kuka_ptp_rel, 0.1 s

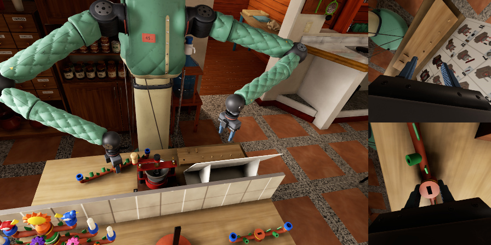R joints 57 57 -106 119 -131 64 -35, 485 -256 22, 0 0 -100, 94 34 0, 43. L joints 63 71 -92 132 64 -76 -1, 499 324 211, 0 0 -100, 91 41 0, 61. Torso joints 889. Base. Camera 1236 -127 975, -73 21 -65, 21 97 9

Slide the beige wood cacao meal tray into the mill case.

R: PTP_REL {A1 -0.32, A2 -0.69, A3 0.47, A4 -0.03, A5 -0.04, A6 0.55, A7 5.08}
R: GRIP(38.1)
